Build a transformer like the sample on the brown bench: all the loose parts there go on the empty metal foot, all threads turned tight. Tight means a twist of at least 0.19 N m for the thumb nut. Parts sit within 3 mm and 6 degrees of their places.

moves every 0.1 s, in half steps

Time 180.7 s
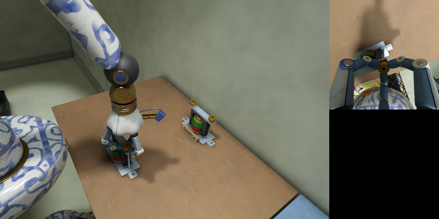C539 R484621347501600499458499409020t500481631i516509631m485508632e433496341

R502498499499572498500
hold
R499500498500504500500
hold
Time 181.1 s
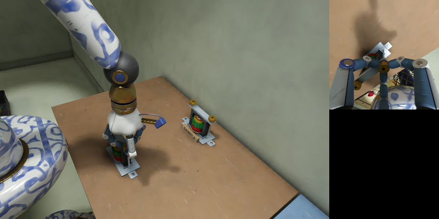C539 R484621347501600499439500421020t500481631i515509631m484508632e433496342

Rt500505497i494496496m507496496
R500498500t500502499i498499499m503499499
R500496500500492500500t500499500i500501500m499500500
R500496500500474500500t500499500i501501500m499500500
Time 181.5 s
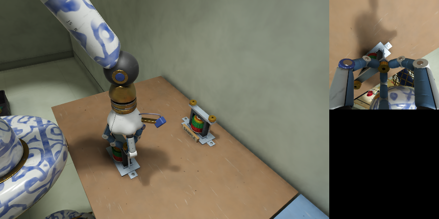C539 R484621347501600499442500418023t500480632i516510632m483508633e432496342

R500498500501452502500t500498500i501501500m499501500
R500500500501424502500t500498499i502501499m498501499
R500500500501400502500t500498499
R500498500501390502500t500499500
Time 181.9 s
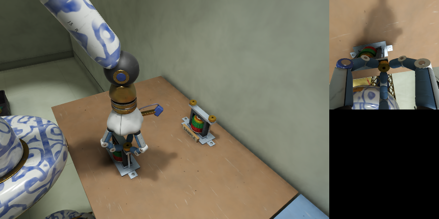C539 R484621347501600499488499401027t500478631i518511631m482509632e433496340

R500498500501388502500i501500500
R500500500501388502500i501500501m498502500
R500500500501386502500t500500501
R500500500500386500500t500499501i501501502
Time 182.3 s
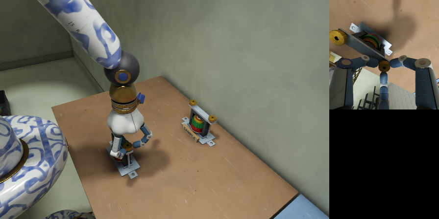C539 R484621347501600499573499432029t500477632i519511632m480511632e434495337

R500500500500388500500i501501501
R498500501501388502500
R500500500499388503500
R500500500499388503500
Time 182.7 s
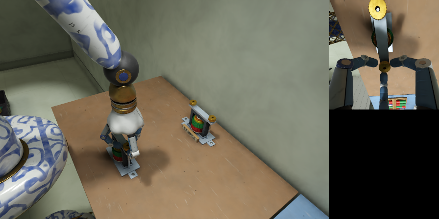C539 R484621347501600499600499508031t500476632i520512632m479511632e434495334

R500500500501386502500
R500500500501386502500
R500500500501388502500
R501500502501388502500
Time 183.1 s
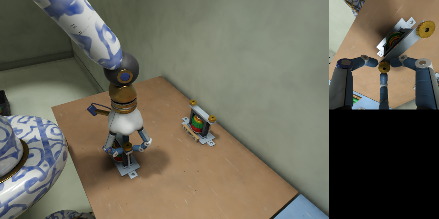C539 R484621347501600499561500579031t500476632i520512632m479511632e435495331

R500500500501388502500
R500500500501386502500
R500498500500386500500
R500498500500388500500
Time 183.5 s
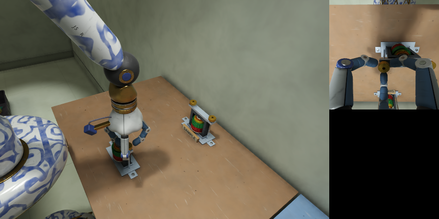C539 R484621348501600499483501598031t500476632i520512632m479511632e436496328

R500500500501388502500
R500500500501388502500
R500500500500388500500e507504475
R498500501500386500500
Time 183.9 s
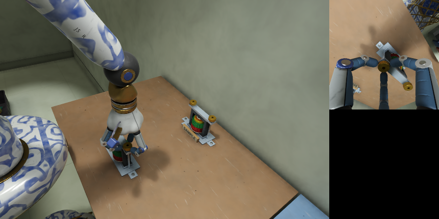C539 R484621348501600499416501554031t500476632i520512632m479511632e437496323

R500500500500394500500
R500500500500434500500
R500500500500476500500
hold
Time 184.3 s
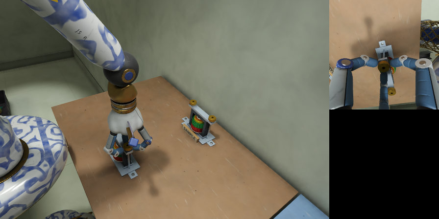C539 R484621348501600499401501516031t500476632i520512632m479511632e438497320

hold
R502498499500502500500t500503500i498499500m502500500
R502498499500508500500t500505500i496498500m504498500
R502498499500524500500t500505500
R500498500500546500500t500504500i496498500m504498500
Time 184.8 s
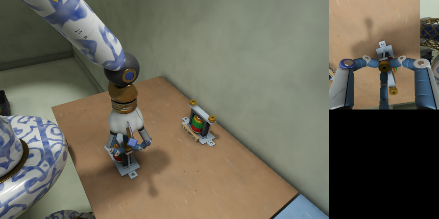C539 R485621347501600499403501524024t500480633i518510633m482510632e438497321

R498500501500576500500t500498500i500500499m504498500
R498500501500600500500t500499499i499499499m501500500
R500500500499612498500t500503498i495497497m503498498
R501500497499614498500t500507496i491495495m506495495
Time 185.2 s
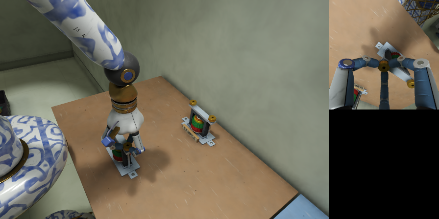C539 R484621348501600499431501572024t500479633i517510632m484510633e437496325

R499500498500614500500t500509495i489494493m509493493
R500500500500614500500i490495494m509492493
R500498500499614498500t500507496
R500498500499614498500
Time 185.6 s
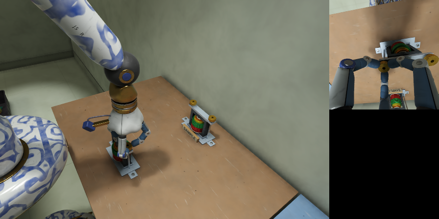C539 R484621348501600499518501598021t500481632i516509632m485510632e436496329

R499498498499612498500
R499498498500614500500
R499500498500614500500
R499500498499614498500
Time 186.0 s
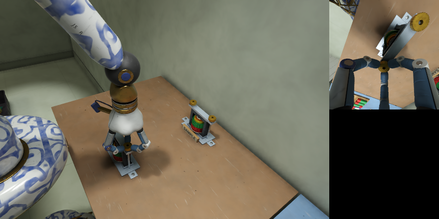C539 R484621348500600499585500552021t500482632i516509632m485510632e435496332

R499498498499614498500
R499500498499614498500
R499500498499614498500m508491493
R499500498499614498500
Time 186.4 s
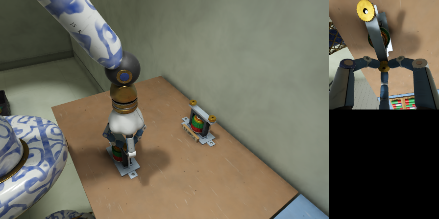C539 R485621347500600499596499472021t500481632i516508632m485510632e434496335

R499500498499614498500
R499500498499612498500e495500506
R500500500499612498500
R500498500499614498500
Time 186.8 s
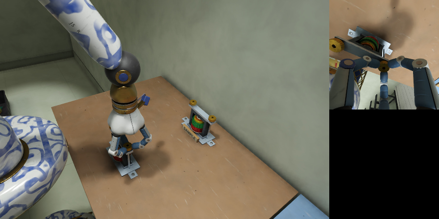C539 R485621347500600499544499410021t500481632i516508632m484509632e434496338

R500500500499614498500
R500500500499614498500
R500498500499614498500
R500498500499606498500
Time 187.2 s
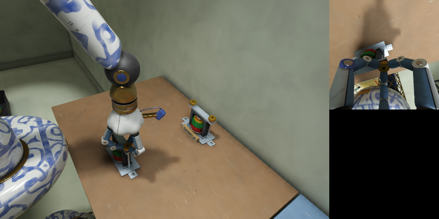C539 R484621347500600499462500408021t500481632i516509632m484509632e433496341

R500500500499568498500
hold
Rt500506497i493497496m507493494
Rt500505498i495497498m505494496
Rt500504498i496498498m504495497
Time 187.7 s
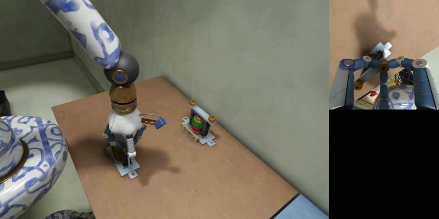C539 R484621347501600499436500423021t500481632i516509632m484509632e432496342

R500498500t500501499i498499499m502498499
R503498501500494500500t500499500i500500499m501500500
R503498501500476500500t500499500i501501500m499500500
R500500500498454501500t500498499i501501499m499500499
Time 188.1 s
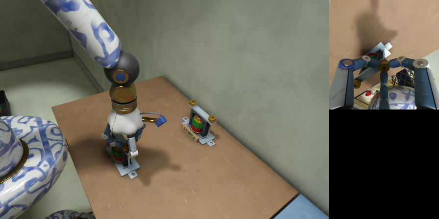C539 R485621348501600499446500416024t500480632i517510632m482510633e432496342

R500500500499424503500t500497499i502501499m498500499
R500500500501400502500t500497500m498501499
R500500500501388502500t500499500
R500500500501386502500
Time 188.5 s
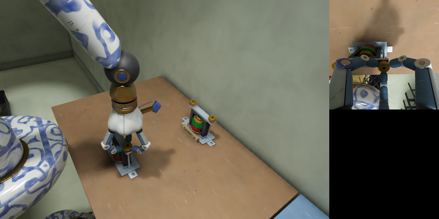C539 R484621348501600499516499401029t500477632i519511631m480510632e433496340

R500500500501388502500t500500501i501501501
R500500500501388502500i502501501m500501501
R500498500501386502500
R500498500501386502500
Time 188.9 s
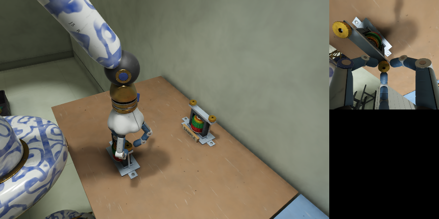C539 R485621348501600499584499446030t500477633i520511632m480511632e434496336

R500500500501386502500
R500500500501388502500
R500500500501388502500
R500500500501386502500
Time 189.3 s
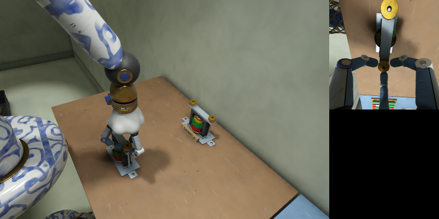C539 R485621348500600499597500526031t500477633i520511632m480511632e435496333

R500500500500386500500
R500500500500386500500
R500500500499386503500
R500500500499388503500
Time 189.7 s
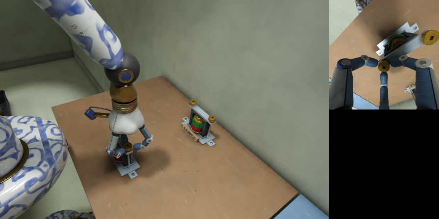C539 R485621348500600499545501589031t500477633i520511632m480511632e436496331

R500500500501388502500
R497500499501386502500
R500498500500386500500e505502475
R500498500500388500500
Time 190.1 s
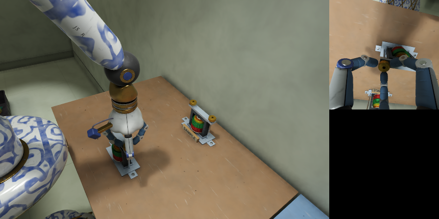C539 R485621348501600499464501593031t500477633i520511632m480511632e437496327

R500500500501388502500
R500500500501386502500
R500500500501386502500
R500500500500394500500
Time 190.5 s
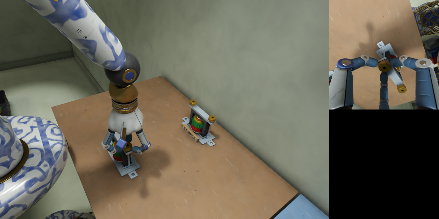C539 R485621347500600499407501537031t500477633i520511632m480511632e438497322

R500500500500434500500
R500500500500476500500
hold
hold
hold
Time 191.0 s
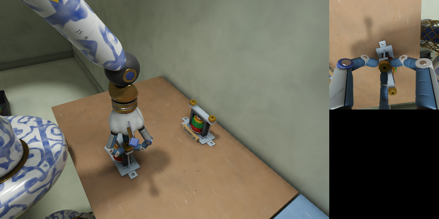C539 R485621348501600499402501518031t500477633i520512632m480511632e438497320

hold
R500500500500502500500t500505500i496498500m504498500
R499500498500506500500
R499500498500524500500t500505500i496498500m504498500
R500500500500546500500t500501500i496498500m504498500
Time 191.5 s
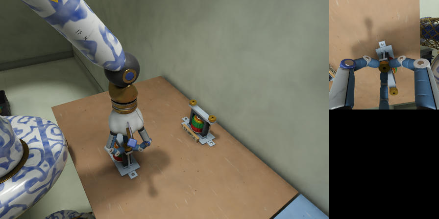C539 R485621347501600499403501525023t500481633i517510633m483510633e438497321

R500500500500576500500t500499500i499500500m501499500
R500500500499600498500t500502498i496498497m504497497
R500500500499612498500t500506496i492496494m508494494
R500500500499614498500t500508495i489495493m510493492
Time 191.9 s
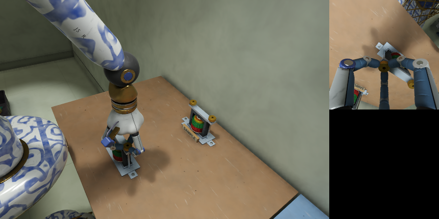C539 R484621347501600499440501580021t500481632i516509632m484510632e437496325

R500498500500614500500i490495494
R500498500500612500500m509493494
R500498500499612498500
R499498498499614498500
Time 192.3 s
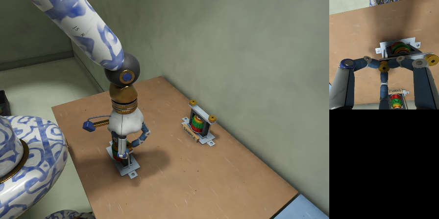C539 R484621347501600499518501598020t500482632i516509632m485509632e436496329

R499498498499614498500
R499498498499614498500
R500498500499614498500
R500498500501614497500
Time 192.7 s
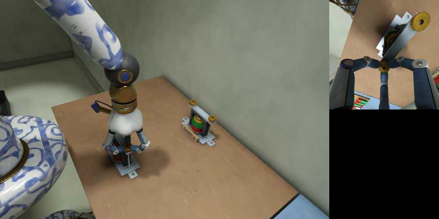C539 R484621348501600499586500552020t500482632i516509632m485509632e435496332

R499498498501614497500
R499498498500612500500
R499500498500612500500
R499500498499614498500
